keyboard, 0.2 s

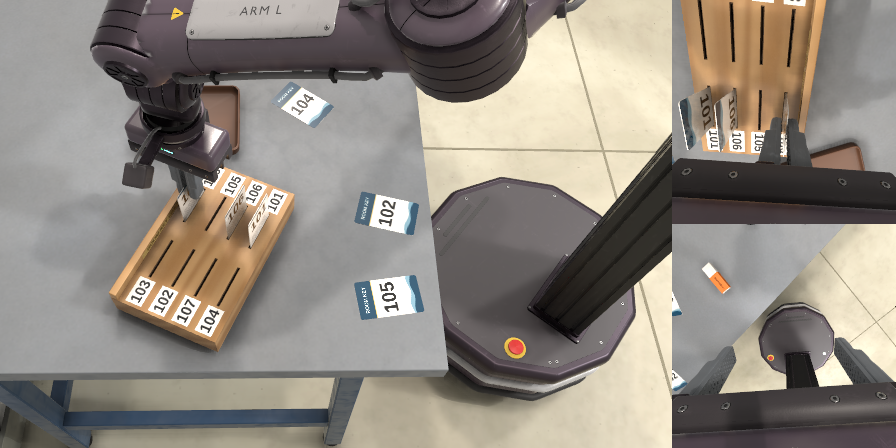R 209 587 846, 0 100 0, 63 0 78, 110. L -142 714 454, 0 100 0, -92 0 38, 6. Camera 798, 6 87 49, 100 -6 0

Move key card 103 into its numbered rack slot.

L> x6
